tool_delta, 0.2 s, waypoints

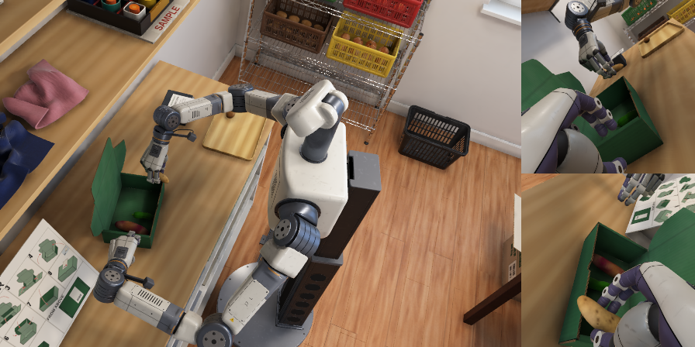R -154 1389 1004, 1 100 1, -34 2 -94, 24, tips 15 25 124, 23 65 125, 6 65 125, -10 42 56, -22 42 51. L -195 1385 705, 3 90 43, -7 43 -90, 34, tips 15 -22 124, 23 -71 125, 6 -72 126, -10 -40 66, -21 -39 59. Base. Camera 2366, 12 79 60, 99 -15 0

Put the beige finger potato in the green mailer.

R467559504499499478485t501513496i499493498m500494498r500500500l500500500 L500500500500500500499t500500500i500500500m500501499r500500500l500500501
